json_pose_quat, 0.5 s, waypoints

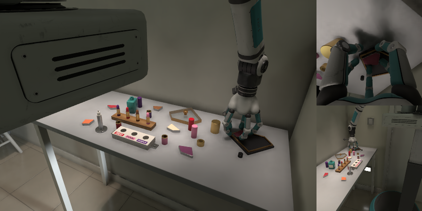R 652 -105 27, 0 0 -100, -27 -96 0, 58, tips 0 -37 147, 35 -11 147, 22 30 146, -22 30 147, -35 -11 147. Base. Camera -13 -269 454, 68 57 -46, 63 -77 -1
{"arm": {"position": [0.652, -0.105, 0.027], "rotation": [0.001, -0.991, 0.137, 0.001], "gripper": 0.058, "thumb": [0.000, -0.037, 0.147], "index": [0.035, -0.011, 0.147], "middle": [0.022, 0.030, 0.146], "ring": [-0.022, 0.030, 0.147], "little": [-0.035, -0.011, 0.147]}, "base": [0.000, 0.000, 0.000]}

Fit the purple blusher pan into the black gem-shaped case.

{"arm": {"position": [0.631, -0.094, 0.076], "rotation": [0.001, -0.993, 0.115, 0.002], "gripper": 0.074, "thumb": [0.000, -0.045, 0.147], "index": [0.042, -0.013, 0.147], "middle": [0.026, 0.036, 0.146], "ring": [-0.027, 0.036, 0.147], "little": [-0.043, -0.013, 0.147]}}
